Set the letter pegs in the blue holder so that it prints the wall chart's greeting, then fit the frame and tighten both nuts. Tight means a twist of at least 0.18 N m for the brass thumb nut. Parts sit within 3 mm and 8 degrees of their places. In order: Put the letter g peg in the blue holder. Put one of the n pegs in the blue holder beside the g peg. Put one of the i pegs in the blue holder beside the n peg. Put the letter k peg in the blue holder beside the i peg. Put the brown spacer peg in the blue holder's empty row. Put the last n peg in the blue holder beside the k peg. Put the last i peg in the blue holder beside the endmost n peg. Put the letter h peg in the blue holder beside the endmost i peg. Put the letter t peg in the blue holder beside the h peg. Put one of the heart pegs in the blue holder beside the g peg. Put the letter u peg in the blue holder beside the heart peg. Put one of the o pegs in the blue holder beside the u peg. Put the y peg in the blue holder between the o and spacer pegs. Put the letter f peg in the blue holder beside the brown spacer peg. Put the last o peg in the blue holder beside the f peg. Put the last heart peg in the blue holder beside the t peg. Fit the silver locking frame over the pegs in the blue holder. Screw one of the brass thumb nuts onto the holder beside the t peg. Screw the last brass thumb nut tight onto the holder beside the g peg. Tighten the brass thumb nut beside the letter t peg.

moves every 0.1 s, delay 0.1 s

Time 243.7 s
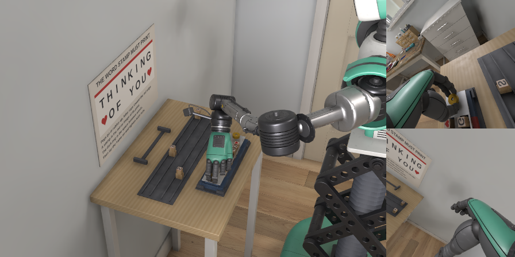C537 R560668658500600499408501538096t515488623i521606624m504606625r487607622l472604602e663631676 L513764539500600498512502599018t515470624i524438625m506436625r490459565l479461559e550689494

L500500500500506500500t502479493i498509497m500509496r500500497
L500499499500517500500t502482495r500500497l501499498
L500500499500532500500t501483495i498508498l501499498
L501500499500547500500t501484495m500508497r500500497l501499498e518494472
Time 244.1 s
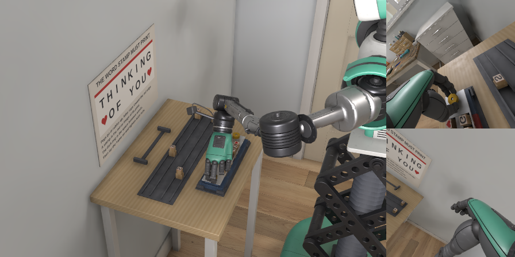C537 R560668658501600499408501538096t515488623i521606624m504606625r487607622l472604602e663631676 L513764539500600498527502596017t516469624i524438625m506436624r490459561l479460556e550689492

L501500499500556500500l500500498
L501500499500559500500t500482494r500499497l500500498
L500501499501559499500
L500501499501560499500t500481494i499509497m499509497r500499498l500499498
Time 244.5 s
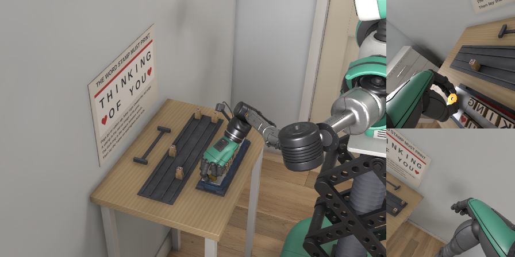C537 R560668658501600499408501538096t515488623i521606624m504606625r487607622l472604602e663630676 L513764539498600498586503550017t516469624i523438625m507436625r490459558l479460553e560687478

L500500499501558500500
L500501499501554500500t500482494i499508497m499508497r499499498
L500501499501550500500
L500501500501544500500t499484495i499507498r500499499
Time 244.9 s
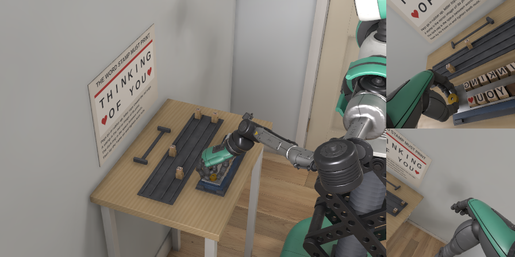C537 R560668658500600499408501538096t515488623i521606624m504606625r487607622l472604602e663631676 L513764539499600500597501475016t516469624i524438625m505437625r490458556l478459551e578689464

L500501500501539500500
L499501499501536499500t500483494
L499501499501536499500
L499501500501536499500
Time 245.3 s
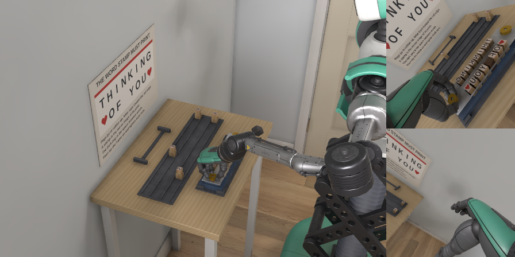C537 R560668658500600499408501538096t515488623i521606624m504606625r487607622l472604602e663630676 L513764538499600501564501423016t515469624i524439625m505436625r490458556l478459551e583690461

L499501500501536499500
L499501500501539499500
L499501500501545499500
L499500501501551499500
